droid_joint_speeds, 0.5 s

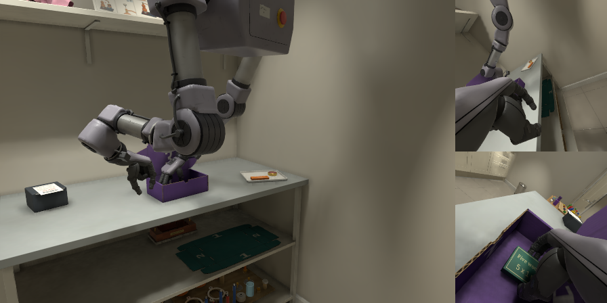R joints 22 1 46 41 -65 -92, 472 -176 20, 0 0 -100, 26 97 0, 55, tips 15 11 125, 24 82 125, 5 82 125, -12 43 55, -28 40 51. L joints -21 5 118 51 -90 -80, 258 148 159, 1 -17 -99, -7 98 -17, 14, tips 15 -26 124, 22 -67 125, 5 -44 74, -11 -40 66, -27 -38 60. Torso joints 678. Base. Camera -467 721 461, 57 -80 -21, -81 -58 0

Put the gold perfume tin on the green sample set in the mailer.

[-0.01, 0.00, 0.02, 0.00, -0.01, 0.01, 0.35, 0.000, -0.006, 0.000, 0.000, 0.005, 0.000, 0.000, 0.007, 0.000, 0.000, -0.003, 0.013, 0.002, -0.005, 0.011, 0.00, 0.00, 0.00, 0.00, 0.00, 0.00, 0.85, 0.000, 0.000, 0.000, 0.000, 0.000, 0.000, 0.000, 0.000, 0.000, 0.000, 0.000, 0.000, 0.000, 0.000, 0.000, 0.000, 0.000, 0.000, 0.000]
